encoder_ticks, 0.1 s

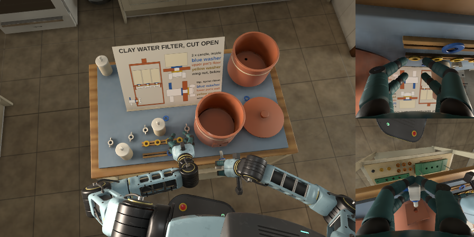R joints 31 32 -72 122 -142 82 154, 307 -1 885, 9 28 -96, -25 93 25, 0, tips 19 -5 130, 19 8 131, -19 18 131, -19 -18 131. L joints 4 42 -61 122 -27 -85 2, 394 195 868, 71 29 -64, -38 93 0, 28, tips 18 22 131, 19 -22 131, -19 -22 131, -19 22 131. Torso joints 790. Base. Camera 122 144 1941, 31 7 -95, 20 -98 0
2399,2408,1227,3437,428,2979,3797,0,19,-5,130,19,8,131,-19,18,131,-19,-18,131,2096,2522,1354,3432,1736,1079,2066,28,18,22,131,19,-22,131,-19,-22,131,-19,22,131,790,0,0,2048

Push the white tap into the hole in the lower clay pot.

2399,2408,1232,3431,422,2969,3800,0,19,-4,129,19,5,129,-19,12,130,-19,-13,130,2096,2522,1354,3431,1736,1080,2067,28,19,22,131,19,-22,131,-19,-22,131,-19,22,131,790,0,0,2048
